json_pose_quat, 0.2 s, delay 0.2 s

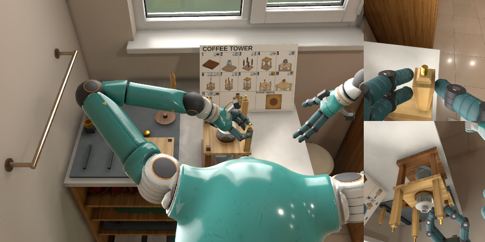R 328 -171 1133, 14 53 -84, -97 24 0, 126, tips 0 -75 146, 12 74 147, -12 74 147. L 330 -2 1064, 15 -76 -63, -98 -18 -2, 23, tips 0 20 145, 12 -20 147, -12 -20 146. Base. Camera -471 95 1971, 67 10 -74, 11 -99 -4
{"right": {"position": [0.328, -0.171, 1.133], "rotation": [0.226, -0.590, 0.755, 0.174], "gripper": 0.126, "thumb": [0.000, -0.075, 0.146], "index": [0.012, 0.074, 0.147], "middle": [-0.012, 0.074, 0.147]}, "left": {"position": [0.330, -0.002, 1.064], "rotation": [0.268, 0.693, -0.579, 0.335], "gripper": 0.023, "thumb": [0.000, 0.020, 0.145], "index": [0.012, -0.020, 0.147], "middle": [-0.012, -0.020, 0.146]}, "base": [0.000, 0.000, 0.000]}

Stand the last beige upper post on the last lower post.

{"left": {"position": [0.328, 0.005, 1.071], "gripper": 0.034, "thumb": [0.000, 0.026, 0.145], "index": [0.012, -0.025, 0.147], "middle": [-0.012, -0.025, 0.146]}}
